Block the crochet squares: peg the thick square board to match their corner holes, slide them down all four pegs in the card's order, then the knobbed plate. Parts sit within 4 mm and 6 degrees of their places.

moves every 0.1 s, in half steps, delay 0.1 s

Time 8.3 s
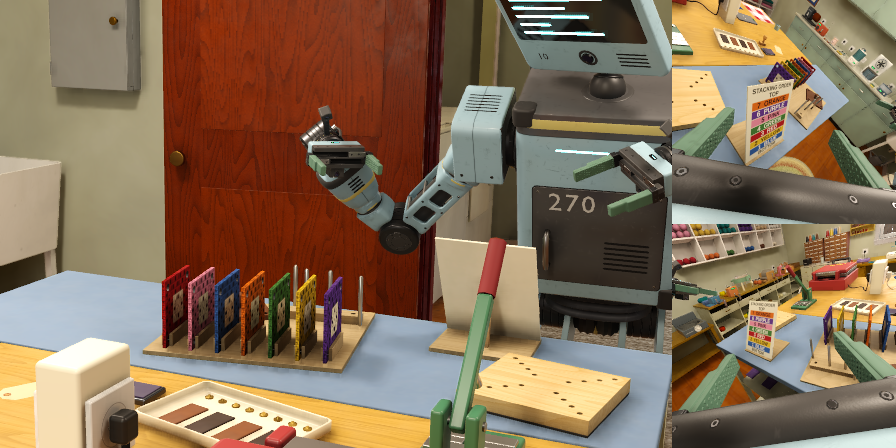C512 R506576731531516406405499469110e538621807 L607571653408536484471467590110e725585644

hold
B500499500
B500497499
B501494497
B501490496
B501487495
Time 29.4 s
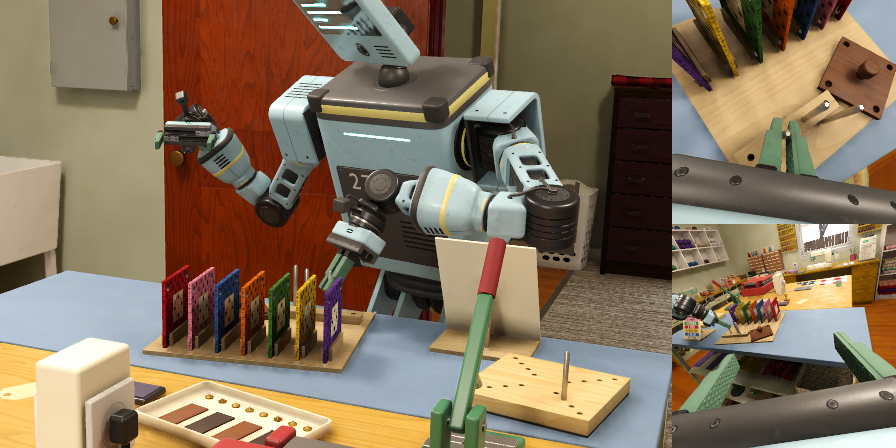C512 R408576812503516401400499497110e461621876 L494622678449580468447500585007e593585666

L503428492e498458490
L510420481499500498500
L525428455496502495500
L541440430493504494500
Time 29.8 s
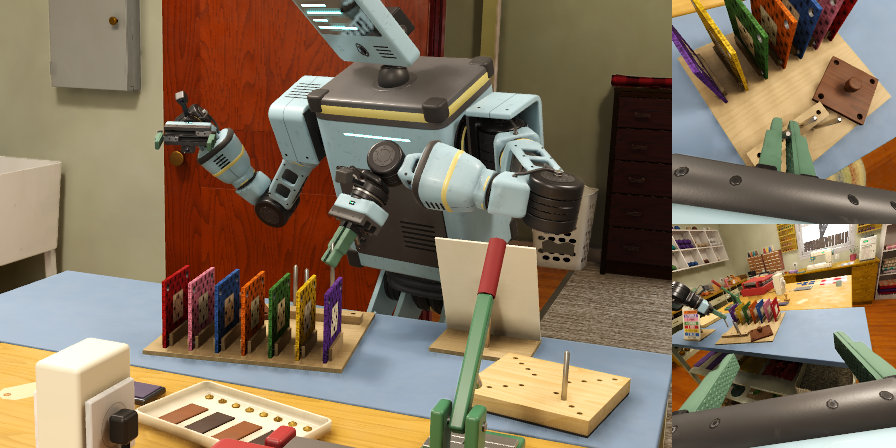C512 R408576812503516401400499497110e461621876 L497606673450580467448502585007e596576664

L551450417493506494500
L554452416493506494500
L554456416493506494500
L554458416494506496500e556472516
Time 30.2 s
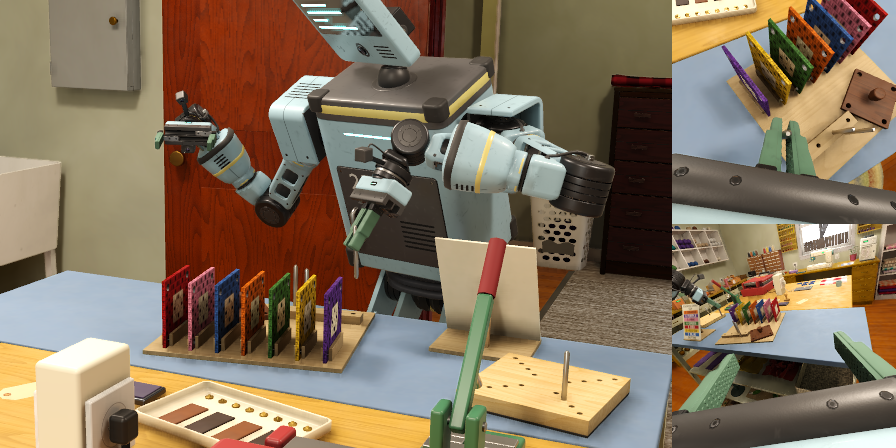C512 R408576812503516401400498497110e460621876 L508596655452580465452509587007e609569667

L557468417497508497500
L561472415497508499500
L563484416500510500500
L565492416502510499500
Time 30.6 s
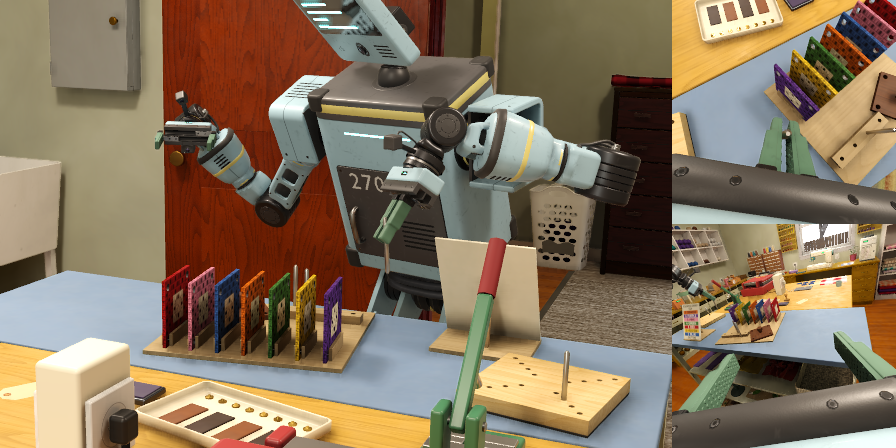C512 R408576812503516401400499497110e461621876 L521590637451580467458511590007e620566671

L565504416503510501500
L566512417503510503500
L565522420503510503500
L565530420503510503500
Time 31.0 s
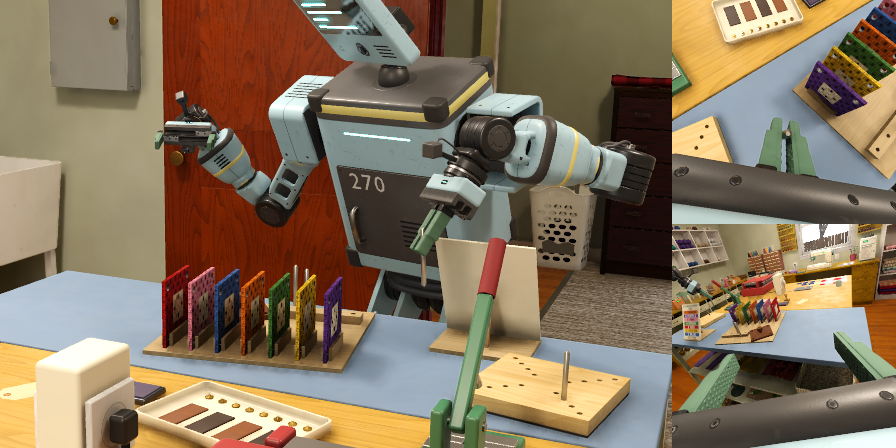C512 R408576812503516401400499497110e461621876 L535592619447580473464508593007e627567674

L564538423505508502500
L562540423505506502500e494506496
L558544425505506502500e484506491
L556546426503506503500
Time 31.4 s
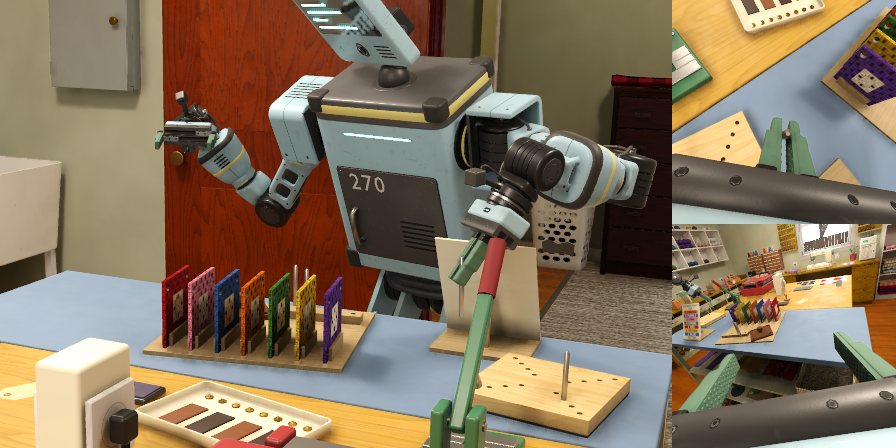C512 R408576812503516401400499497110e461621876 L548600602444580479469503595007e626569673

L555552428503506503500
L552558432503504501500
L540554449503502501500
L524546469
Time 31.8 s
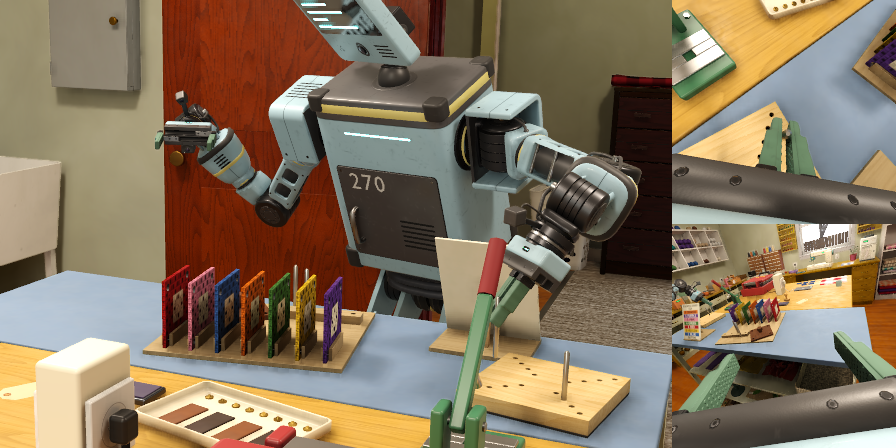C512 R408576812503516401400499497110e461621876 L558612588442580484472500596007e617573670

L512526487
L505508496
hold
hold
L500508500
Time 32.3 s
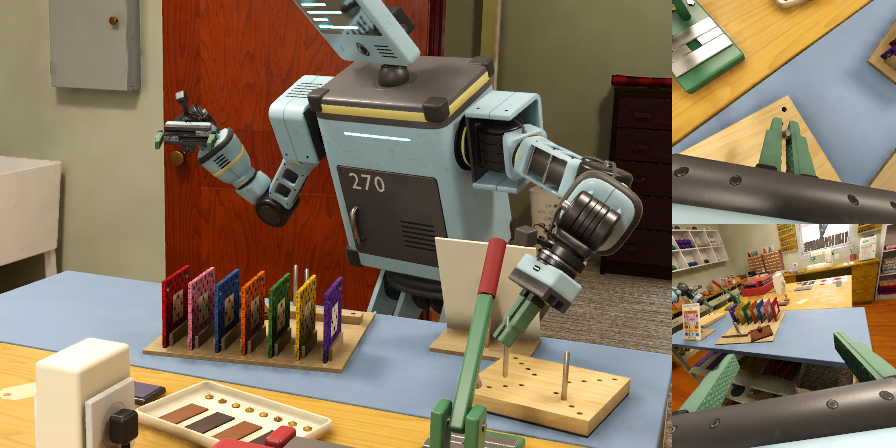C512 R408576812503516401400499497110e461621876 L560615586442580483472500596007e615574669

L503514501498502501500
L503518501
L502516499
L500516500
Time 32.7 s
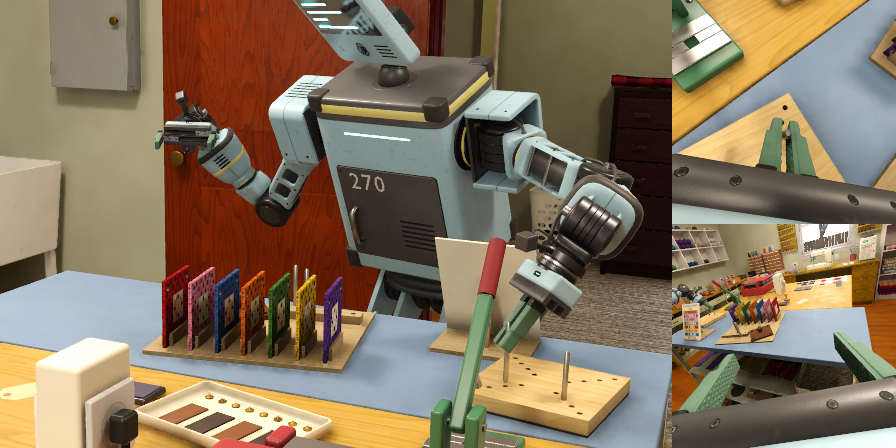C512 R408576812503516401400499497110e461621876 L560618587442579483473501596007e615575669

L498514501
L500510500
hold
hold
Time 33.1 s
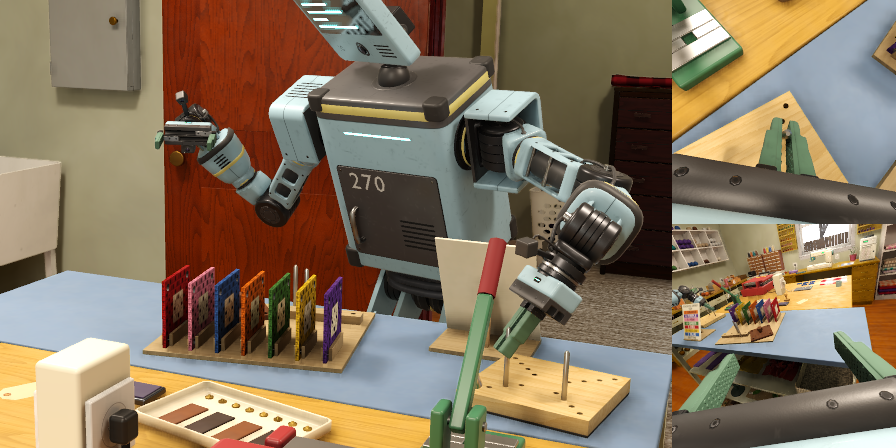C512 R408576812503516401400499497110e461621876 L560619587441579483473501596007e615576670

L498518501
L498528501
L498534501
L497538499
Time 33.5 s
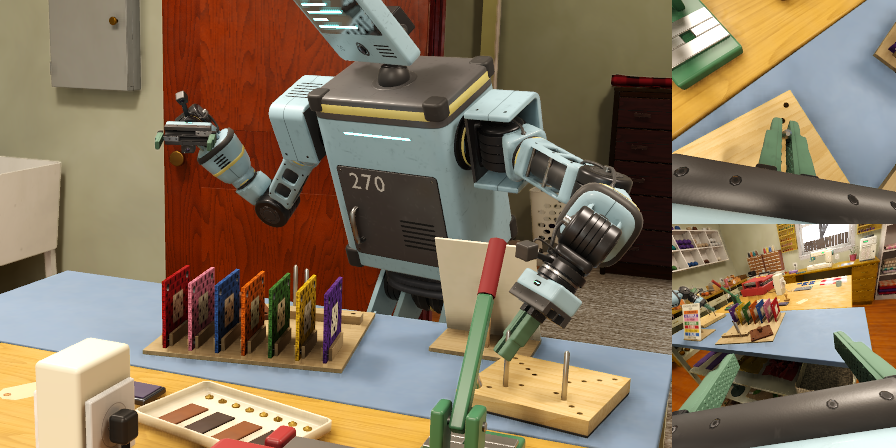C512 R408576813503516401400499497110e461621876 L560622587441579482473501596007e615577670

L497538499
L497536499
L498530501
hold
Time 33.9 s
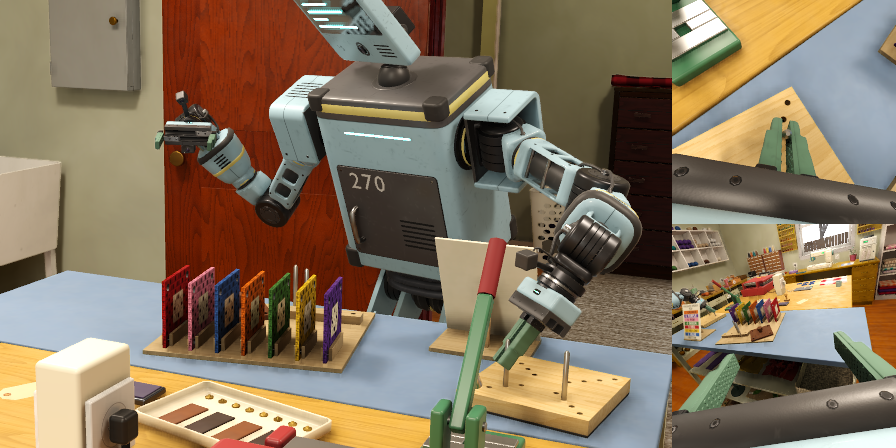C512 R408576813503516401400499497110e461621876 L560624587441579482473501596007e614578670

L497530499
hold
hold
L497518499
L499506498503500497525
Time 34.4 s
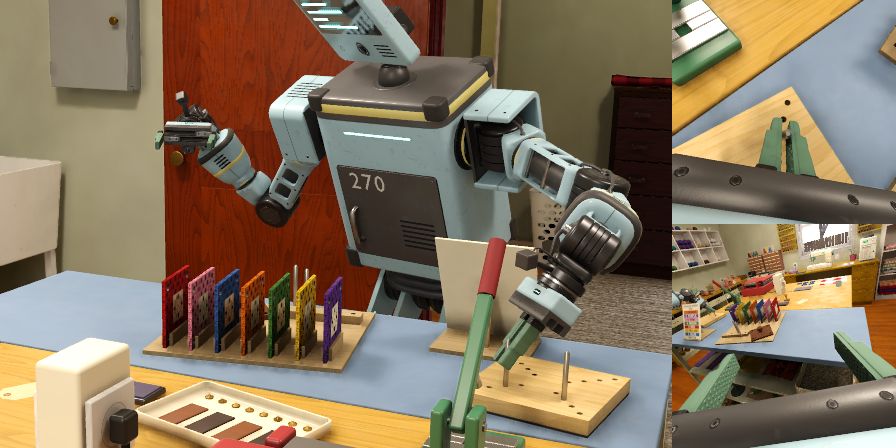C512 R408576813503516401400499497110e461621876 L560624587441579482473501596007e615578670

L500504500
L498500501500500500500
hold
hold
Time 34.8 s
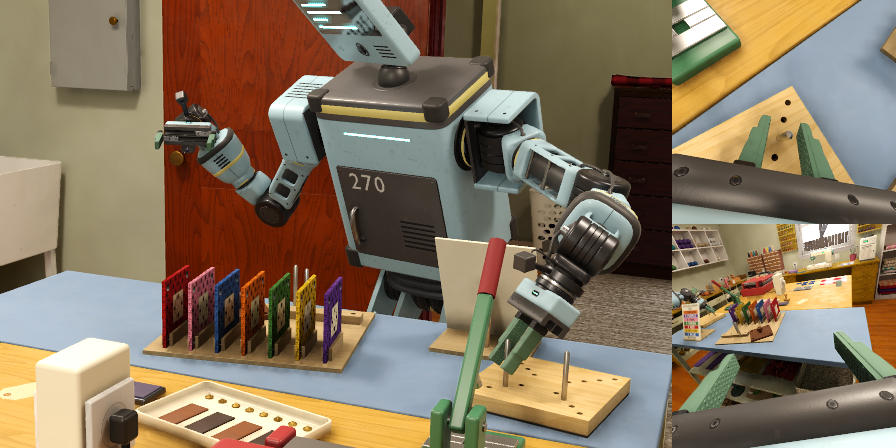C512 R408576812503516401400498497110e461621876 L560624587442580483473501596032e615578670

hold
hold
hold
L502478499
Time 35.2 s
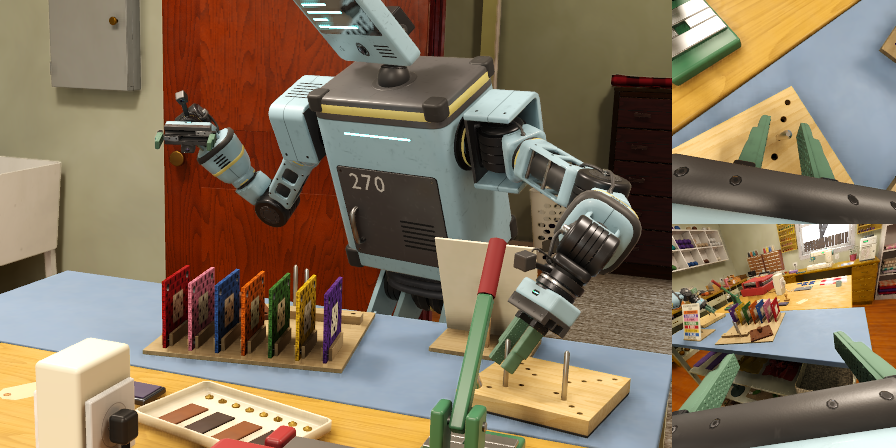C512 R408576812503516401400498497110e461621876 L560624587442580483473501596032e615578670

L503452501
L496424506500498500500
L484416515503496501488
L459430532504492500500
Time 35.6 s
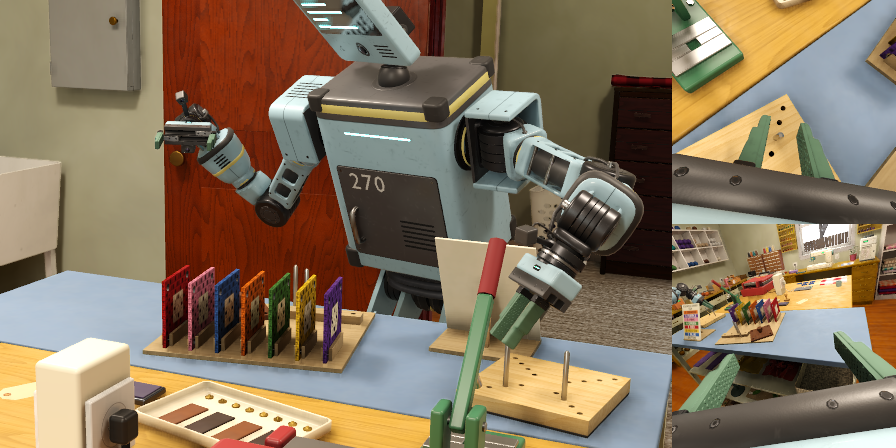C512 R408576812503516401400498497110e461621876 L559610588442579483471500596025e617572670

L431456549509486501500
L418472559511484500500
L416476564511484500500
L417480568509484501500e502488499
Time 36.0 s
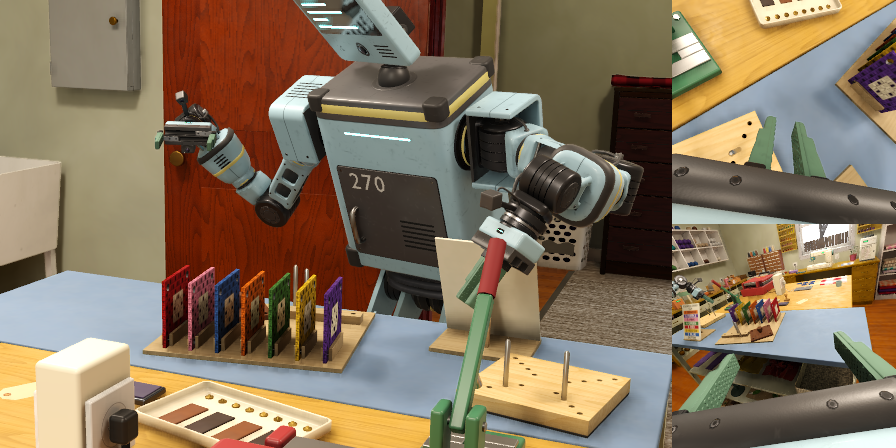C512 R408576812503516401400499497110e461621876 L543602600444581482461494592020e620570671

L421482571509482501500
L426484573508482499500
L427488575508484499500
L427492577506484498500
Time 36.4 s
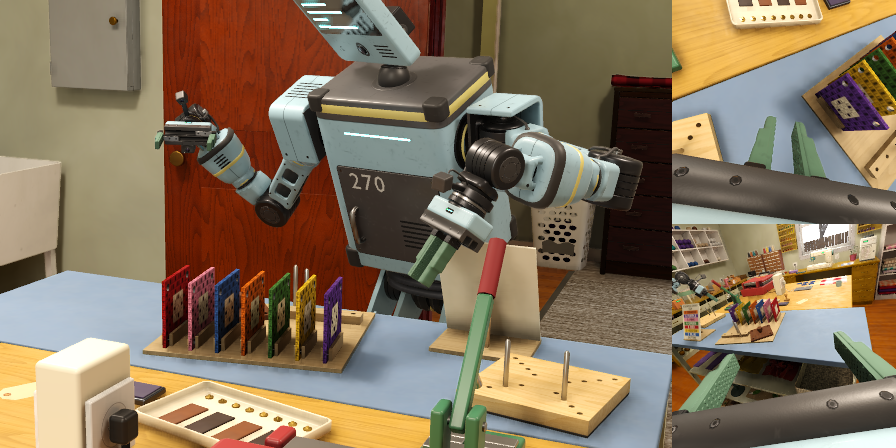C512 R408576812503516401400499497110e461621876 L527599616447582480450489586020e619569670

L431494580506482498500
L434494583506482498500
L435498584504482499500e464492486
L437502584501482497500
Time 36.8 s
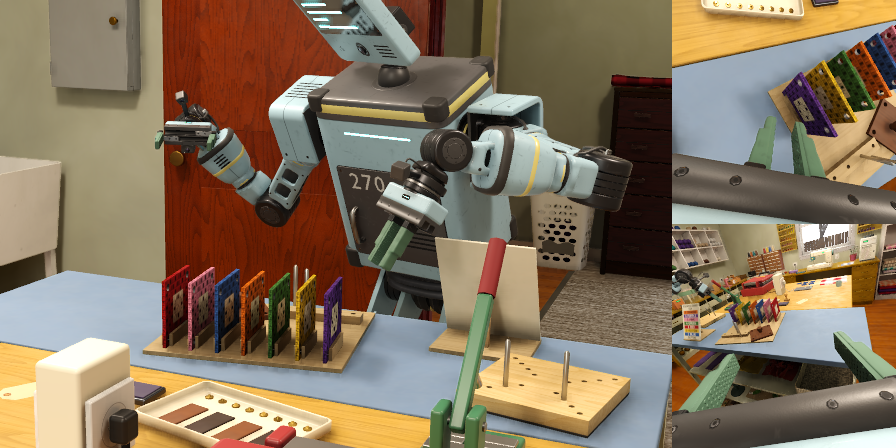C512 R408576812503516401400498497110e461621876 L512598634451584476439487579020e612568667

L441504584500484496500
L442508586500484496500
L443512588500482496500
L444514587499482496500
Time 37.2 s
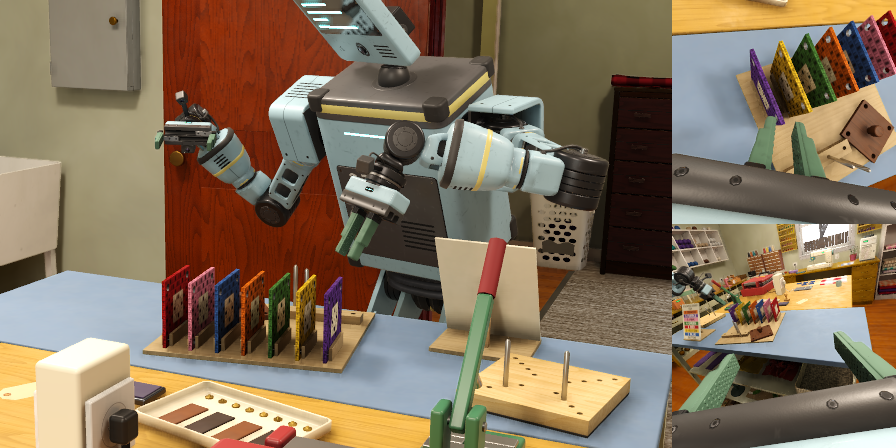C512 R408576812503516401400498497110e461621876 L500600653457585470430489570020e599568664

L444514587497482497500e414498489
L446518586494482496500
L447520588491482495500
L448520586490482496500
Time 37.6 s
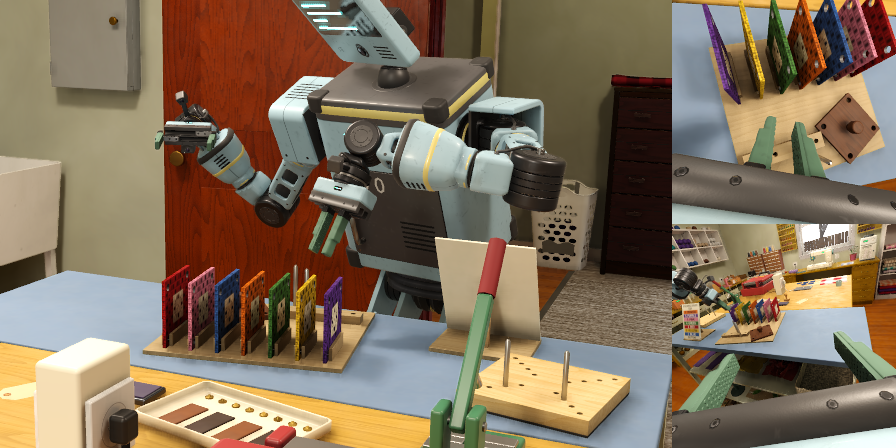C512 R408576812503516401400498497110e460622876 L489604672464585461421494561020e579569663

L451524582490484496500
L460520568492486497500
L470514549495490498500
L484508526497494499500
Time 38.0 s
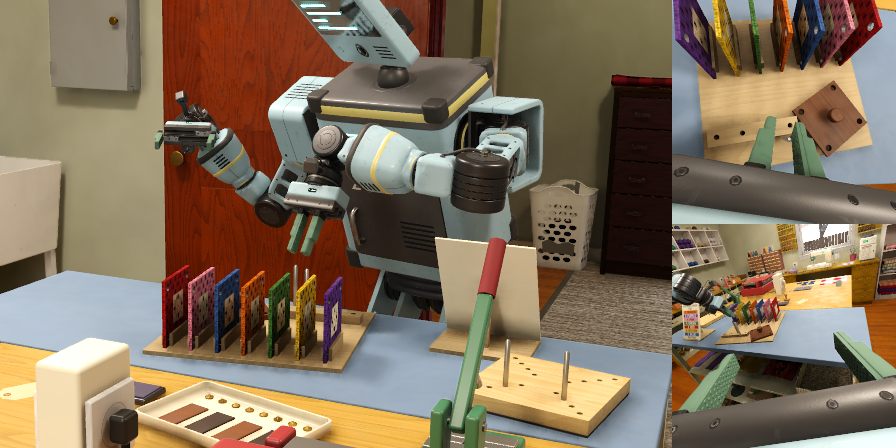C512 R408576812503516401400499497110e460622876 L480608686471583453415500552020e559571668

hold
hold
hold
L499520496
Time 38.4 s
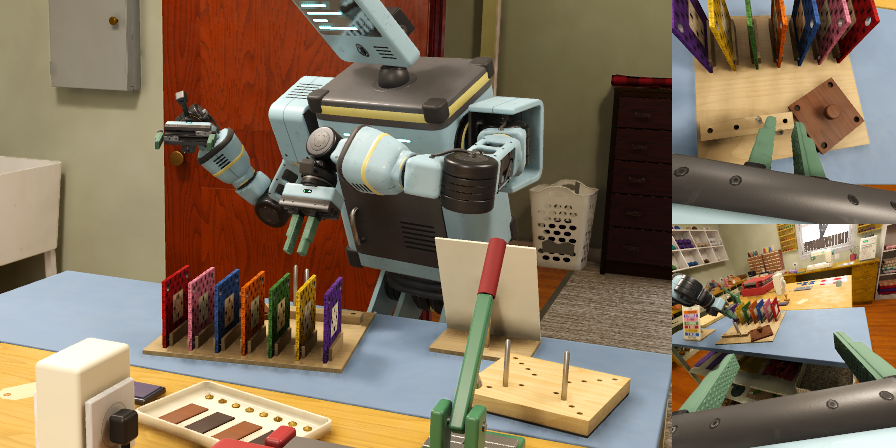C512 R408576812503516401400498497110e460622876 L479608687471583452414500551020e557571668

L495538493
L498552494e505520502
L499554496
L502550499
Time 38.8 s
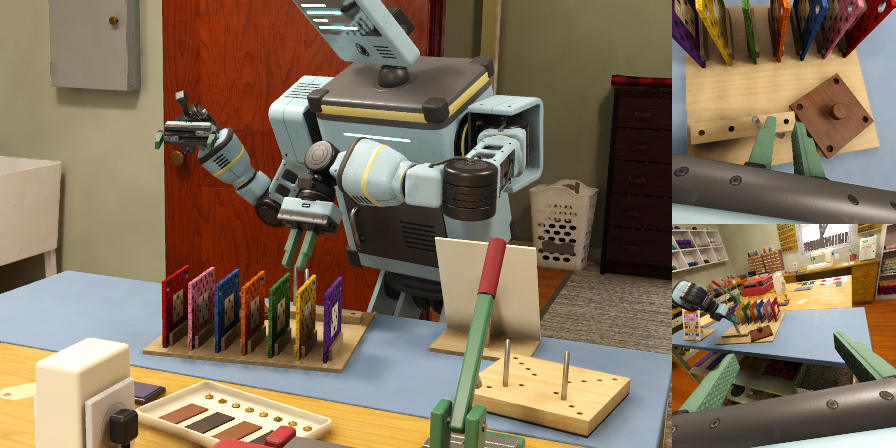C512 R408576812503516401400498497110e461621876 L479618686471583452414500551020e558575669

L503544501
L500524500
hold
L500500500
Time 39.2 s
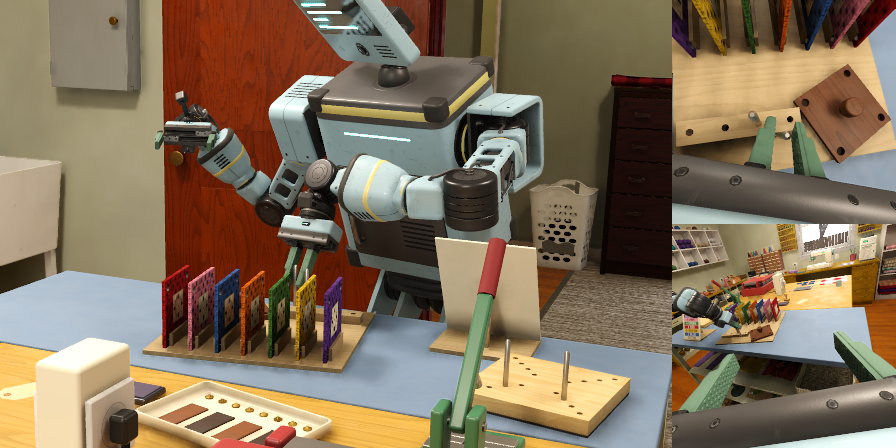C512 R408576812503516401400499497110e461621876 L479624686471583452414500551020e558579669

L500500500500500500480
hold
L500500500
hold
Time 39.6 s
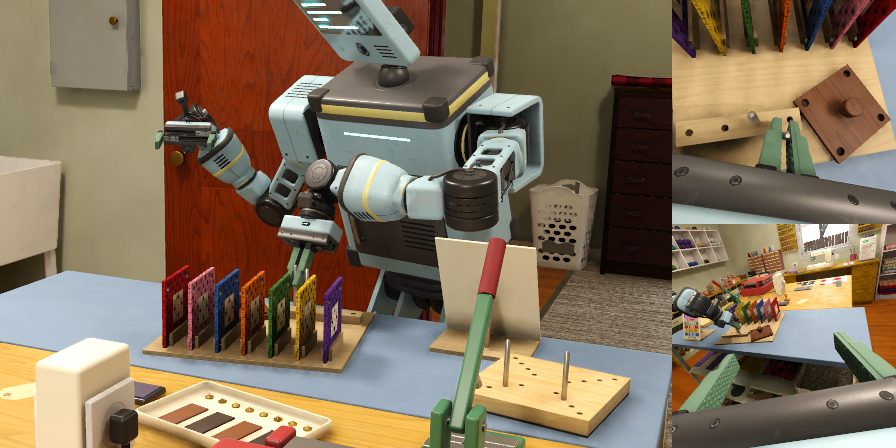C512 R408576812503516401400499497110e461621876 L479624686471583452414500551006e558579669

hold
hold
L500476500
L500448500
